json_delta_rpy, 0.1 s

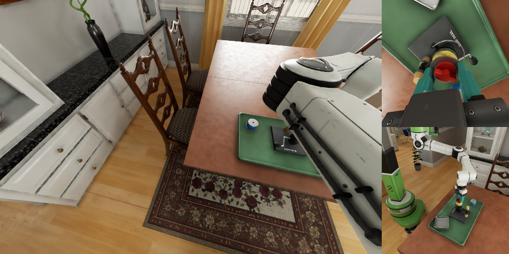R 767 -372 201, 0 0 -100, -68 73 0, 45. Base. Camera 515 185 633, 58 -8 -81, -13 -99 0

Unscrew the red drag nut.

{"arm": {"position": {"x": -0.2, "y": -0.1, "z": 0.8}, "rotation": {"roll": 0.0, "pitch": 0.0, "yaw": -12.0}}}
